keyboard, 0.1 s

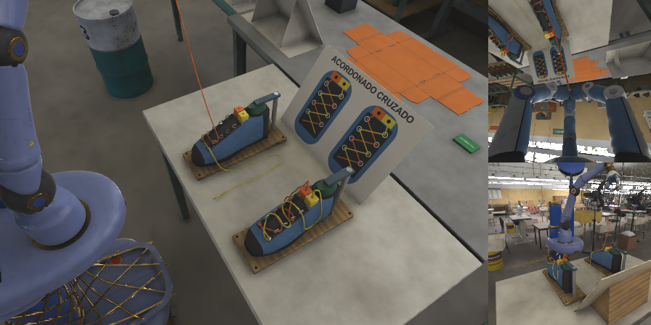R -193 337 795, 60 79 12, 23 -32 92, 0, tips 0 -9 132, 8 5 133, -5 3 131. Base. Camera 856, 0 79 61, 100 0 0

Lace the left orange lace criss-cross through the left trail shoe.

> x1
